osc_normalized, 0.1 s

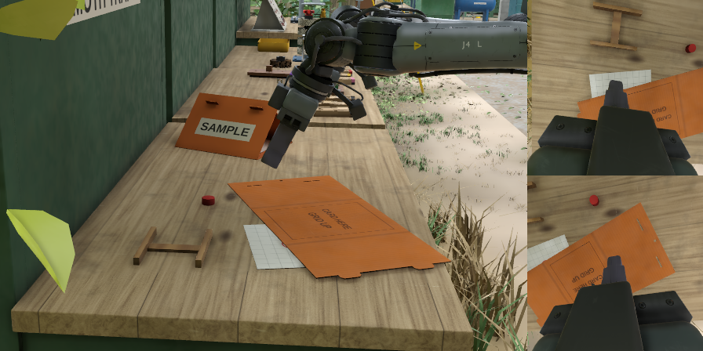R 582 -226 165, 42 -3 -91, -7 -100 0, 0. L 653 56 166, 42 -6 -91, -16 -99 0, 0. Base. Camera 724 1222 489, -5 -96 -29, -100 4 2

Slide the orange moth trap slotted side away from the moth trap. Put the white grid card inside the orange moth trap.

[0.000, 0.002, -0.051, 0.000, 0.000, 0.000, 1.00, 0.001, 0.000, -0.054, 0.000, 0.000, 0.000, 0.99, 0.000, 0.000, 0.000]
